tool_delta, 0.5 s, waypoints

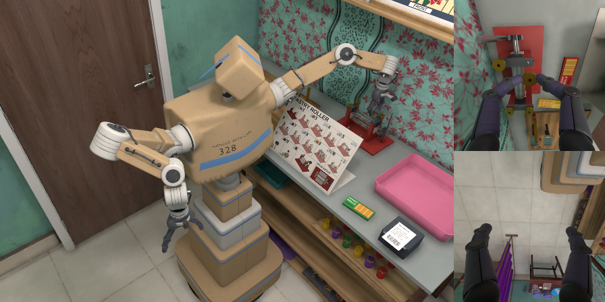R -167 1116 732, 0 100 0, 80 0 60, 126, tips 0 -74 146, 0 74 147. L 692 1147 1453, -1 100 0, -80 -1 -60, 20, tips 0 19 145, 0 -18 146. Base. Camera 1345, -1 69 72, 100 2 0

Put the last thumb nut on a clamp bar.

R501500500 L516496518500501501485t500488495i500518493 B500500500
